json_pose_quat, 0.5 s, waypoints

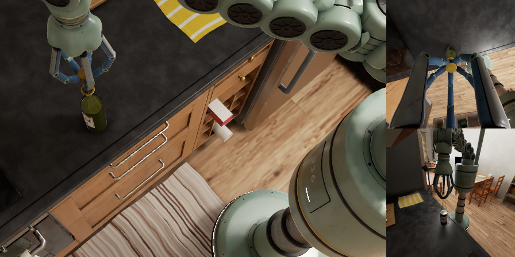R 635 -170 249, 3 -1 -100, -89 46 -3, 23, tips 0 -15 190, 16 -5 191, 11 16 191, -11 15 191, -15 -5 191. Camera 461 275 1045, -7 -39 -92, -99 -6 10
{"arm": {"position": [0.635, -0.170, 0.249], "rotation": [0.012, -0.520, 0.854, -0.012], "gripper": 0.023, "thumb": [0.000, -0.015, 0.190], "index": [0.016, -0.005, 0.191], "middle": [0.011, 0.016, 0.191], "ring": [-0.011, 0.015, 0.191], "little": [-0.015, -0.005, 0.191]}}

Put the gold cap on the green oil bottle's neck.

{"arm": {"position": [0.634, -0.166, 0.245], "rotation": [0.011, -0.520, 0.854, -0.009], "gripper": 0.041, "thumb": [0.000, 0.019, 0.173], "index": [-0.032, 0.012, 0.161], "middle": [-0.018, -0.025, 0.163], "ring": [0.019, -0.024, 0.163], "little": [0.030, 0.010, 0.164]}}
